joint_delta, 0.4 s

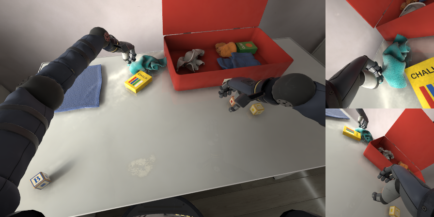R joints 44 70 -49 132 49 -64 44, 470 -231 97, 10 4 -99, 95 30 11, 45, tips 15 16 124, 21 77 125, 4 77 125, -13 78 122, -27 79 109. L joints 72 16 -64 35 77 -47 -21, 778 162 30, 7 -4 -100, -86 51 -8, 0, tips 16 -43 122, 21 -60 126, 4 -54 123, -13 -53 122, -28 -56 109. Torso joints 569. Base. Head 0 54. Camera 124 0 531, 59 0 -81, 0 -100 0

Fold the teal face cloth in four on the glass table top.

R499501500500500501500500t500500500i500500500m500501500r500500500l500501500 L536524506570483448552500t502484493i499514496m500502499r500501500l500501500 B500500500 E499500
